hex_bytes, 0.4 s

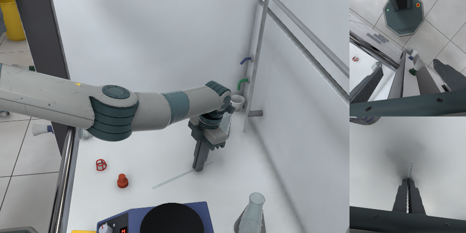R 74 799 756, -15 98 -9, 50 0 -86, 5. L -559 415 981, 0 100 0, -79 0 62, 128. Camera 813, 0 62 78, 100 0 0

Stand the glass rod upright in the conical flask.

7DE7FF69282C898956FF58008018008008007FF000
